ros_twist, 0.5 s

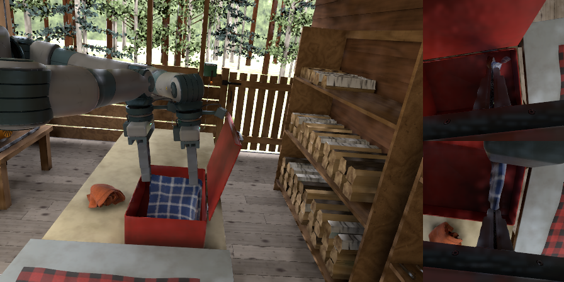R 602 -45 989, 11 2 -99, 10 -100 -1, 2. L 734 -32 989, 13 1 -99, 11 -99 0, 3. Base. Camera 806 -816 1386, -4 94 -33, 99 8 9

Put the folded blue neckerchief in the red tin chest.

right_twist: {linear: {x: -0.008, y: 0.073, z: -0.126}, angular: {x: 0.01, y: 0.01, z: 0.00}}
right_gripper: {position: 0.000}
left_twist: {linear: {x: -0.007, y: 0.074, z: -0.124}, angular: {x: 0.00, y: 0.00, z: 0.00}}
left_gripper: {position: 0.000}
cmd_vel: {linear: {x: 0.000, y: 0.000}, angular: {z: 0.000}}
